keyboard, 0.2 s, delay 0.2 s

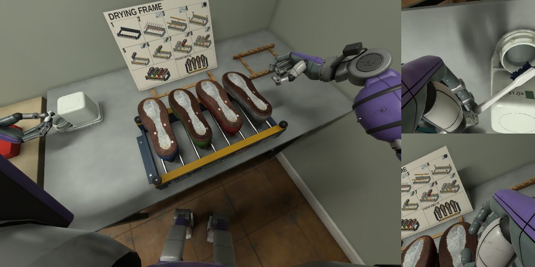R 228 343 391, -82 57 -5, -2 5 100, 13, tips 17 27 107, 17 67 108, 6 44 74, -10 40 66. L -514 407 264, 67 26 69, -14 -88 46, 0, tips 15 -38 124, 22 -53 125, 4 -52 125, -12 -50 121. Base. Head 6 63. Camera 535, 0 89 45, 100 0 0

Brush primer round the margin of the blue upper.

L> a2 f20 w1 k1 l1
